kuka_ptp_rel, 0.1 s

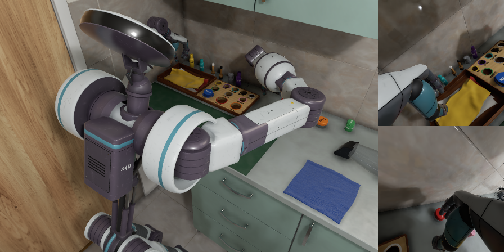R joints 102 25 -89 78 -132 95 -77, 878 -133 92, 0 0 -100, 62 -78 0, 62, tips 21 17 153, 30 99 154, 5 99 154. L joints 61 29 0 89 38 -94 -11, 817 419 166, 0 1 -100, -97 25 0, 31, tips 21 -32 153, 30 -84 155, 6 -84 154. Torso joints 503. Base. Camera -392 -560 1004, 59 46 -66, 58 -81 -5

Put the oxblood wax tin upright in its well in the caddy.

R: PTP_REL {A1 -0.82, A2 -0.27, A3 0.97, A4 -2.53, A5 -0.67, A6 -0.02, A7 -0.47}
L: PTP_REL {A1 -0.24, A2 -0.03, A3 -0.02, A4 -0.11, A5 -0.04, A6 0.16, A7 -0.06}
L: GRIP(30.9)
SET_torso({t1 1.3})
